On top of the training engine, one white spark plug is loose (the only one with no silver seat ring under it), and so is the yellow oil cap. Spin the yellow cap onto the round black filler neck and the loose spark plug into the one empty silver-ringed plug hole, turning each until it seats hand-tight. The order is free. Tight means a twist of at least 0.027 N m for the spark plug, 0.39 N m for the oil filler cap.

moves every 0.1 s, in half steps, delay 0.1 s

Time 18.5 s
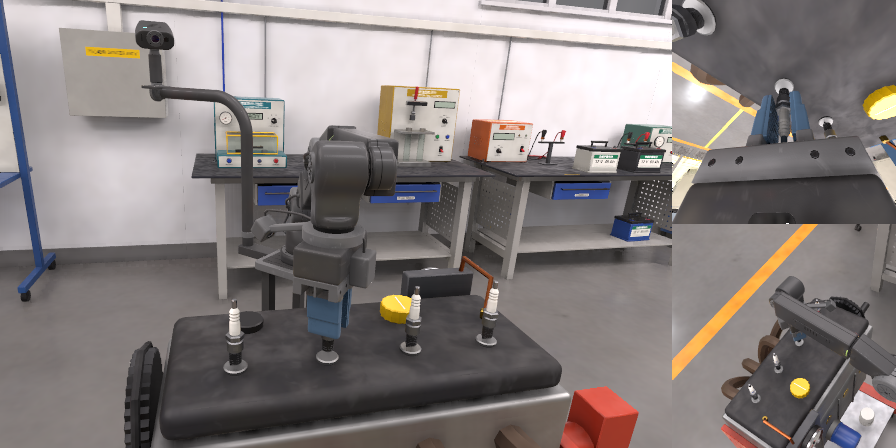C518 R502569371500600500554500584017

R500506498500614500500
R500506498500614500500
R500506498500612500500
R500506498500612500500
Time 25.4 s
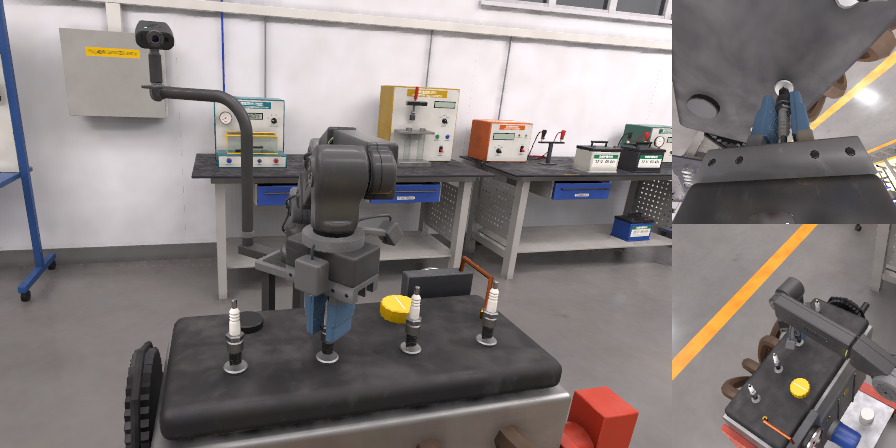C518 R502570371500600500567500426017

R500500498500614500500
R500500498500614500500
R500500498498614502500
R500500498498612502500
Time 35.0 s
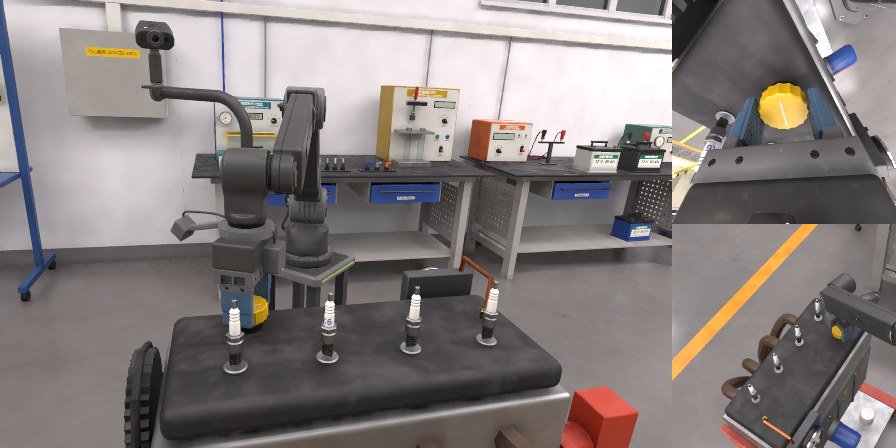C518 R474575389500600500539500592054

R498504500500618500500
R498504500500618500500
R500504500500620500500
R500504500500620500500
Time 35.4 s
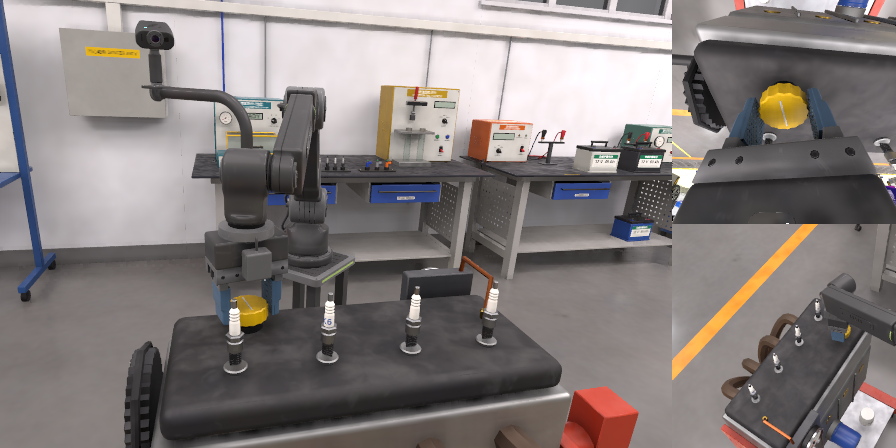C518 R474575388500600500596500529054

R500504500500620500500
R500504500500620500500
R500504500500620500500
R500504500500618500500
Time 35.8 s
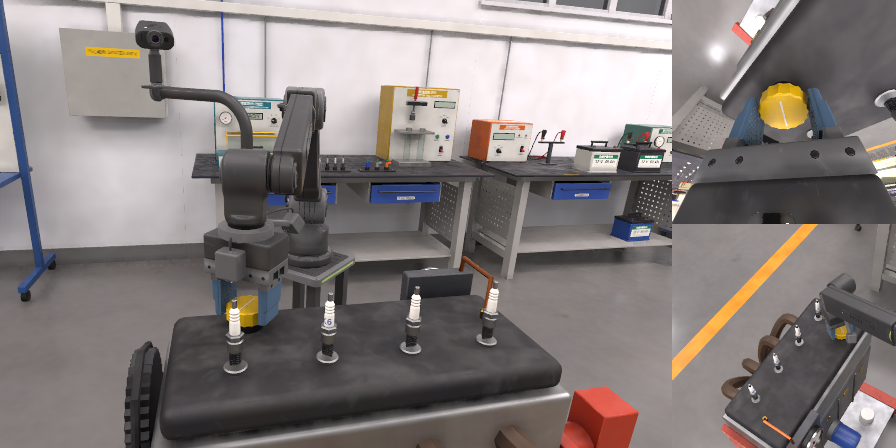C518 R474575388500600500584500445054

R500504500500618500500
R500504500500620500500
R500504500500620500500
R502504500500620500500
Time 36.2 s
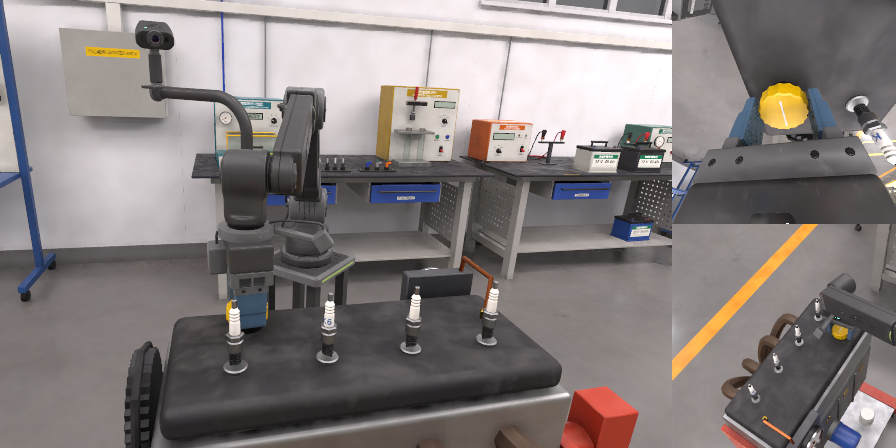C518 R474575389500600500512500401054

R502504500500620500500
R502504498500616500500
R502502498500606500500
R502502498500594500500
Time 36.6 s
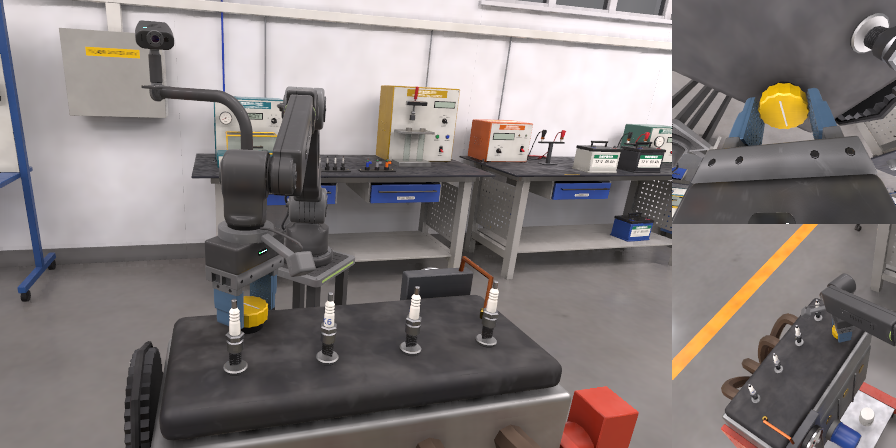C518 R474575389500600500436500423055

R500502498500572500500
R500502498500548500500
R500502500500528500500
hold
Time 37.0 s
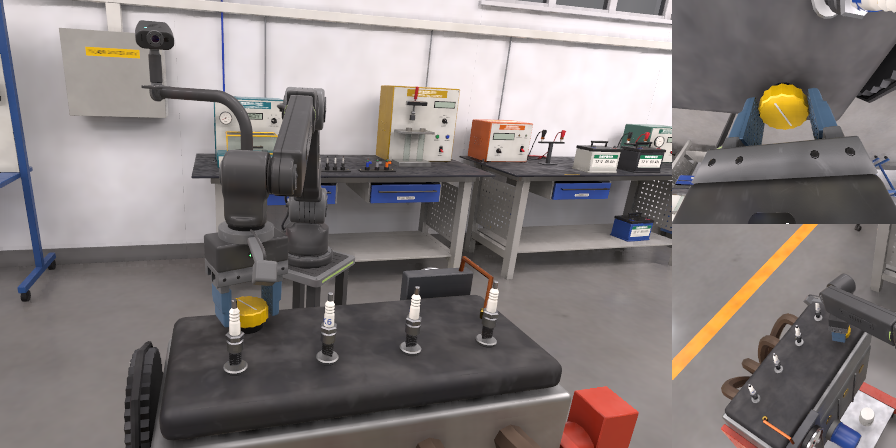C518 R474575389500600500414500449055

hold
R500502500500506500517
hold
hold
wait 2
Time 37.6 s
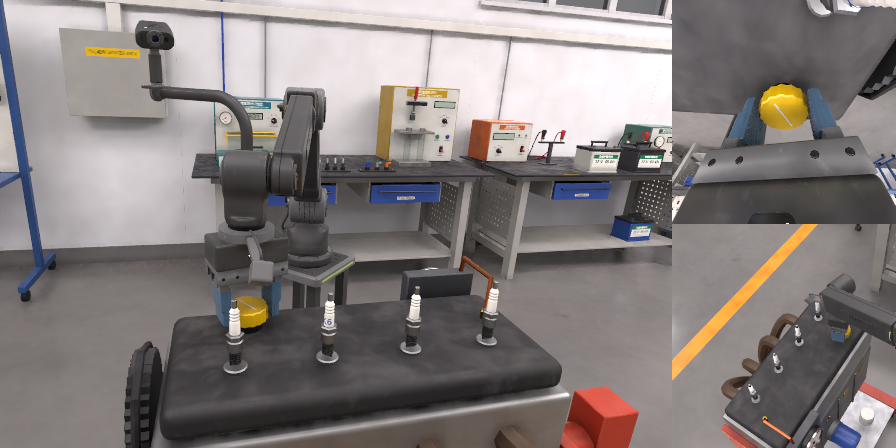C518 R474576389500600500413500450062

hold
hold
hold
R500496500
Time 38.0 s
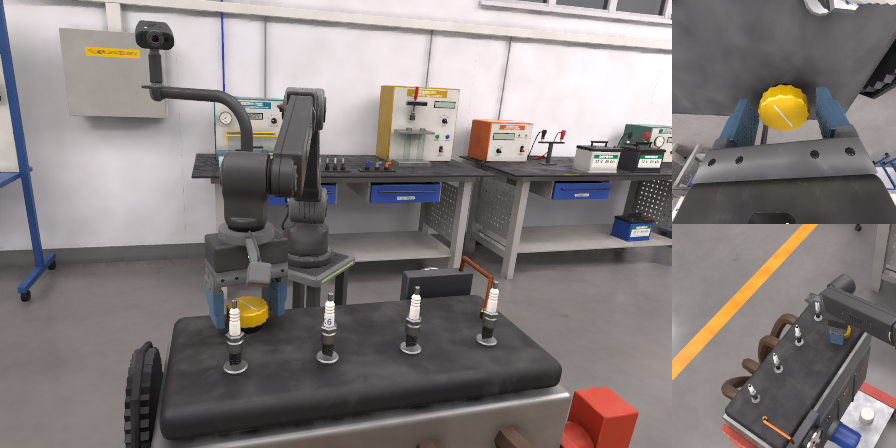C518 R474576389500600500412500452071

R500482500
R500462500500500500516
R500436500
R500416500500500500522
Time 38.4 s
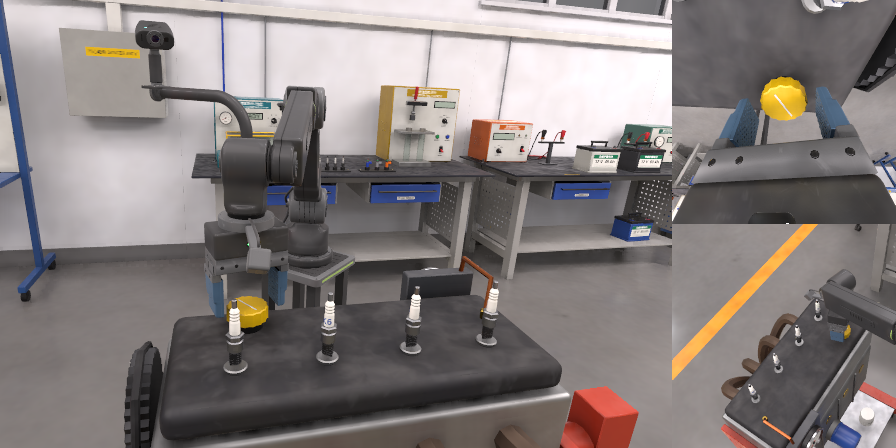C518 R474568389500600500412500452071

R500410500
R500416500
R500436500
R500460500
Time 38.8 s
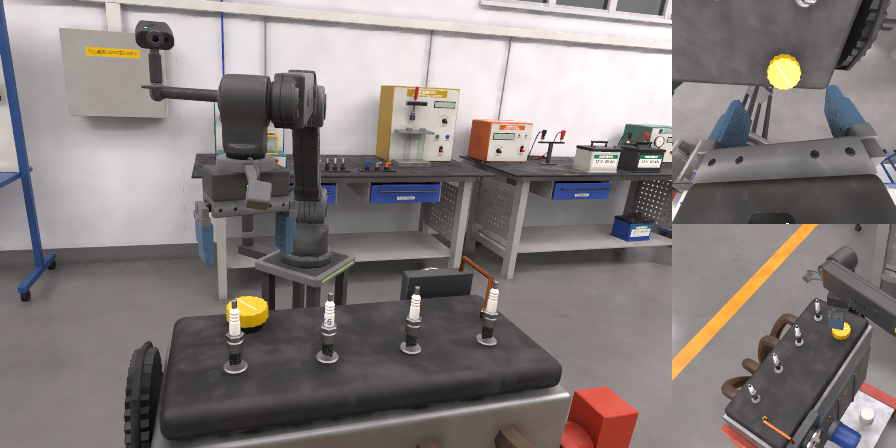C518 R474550389500600500412500452093

R500484500
R500496500
hold
hold
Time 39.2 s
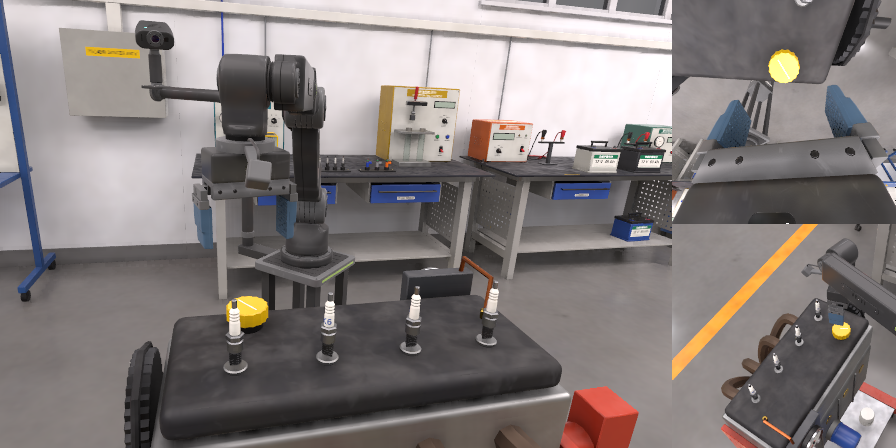C518 R474548389500600500412500452093

hold
hold
hold
hold
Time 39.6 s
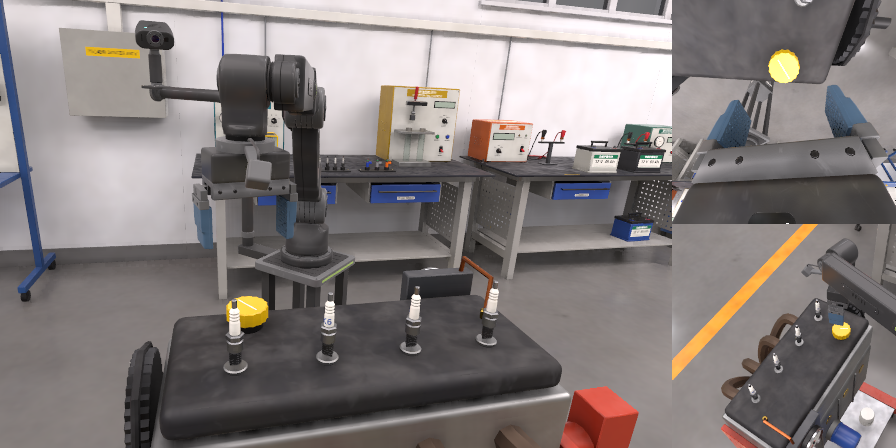C518 R474548389500600500412500452093

hold
hold
hold
hold
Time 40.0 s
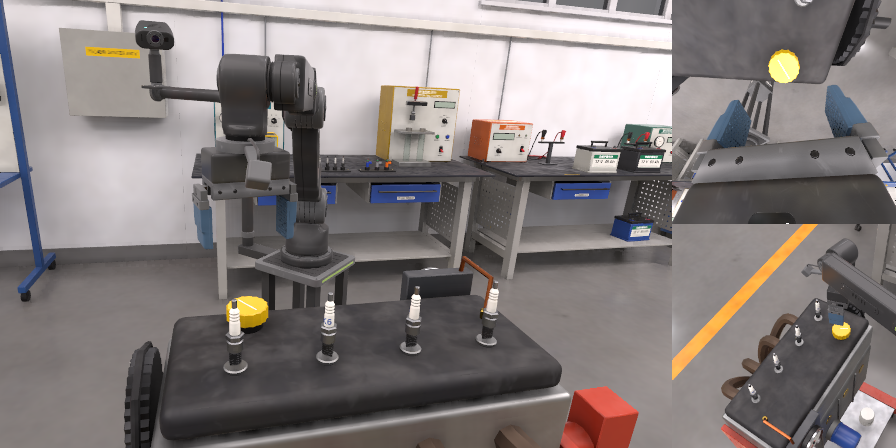C518 R474548389500600500412500452093

done
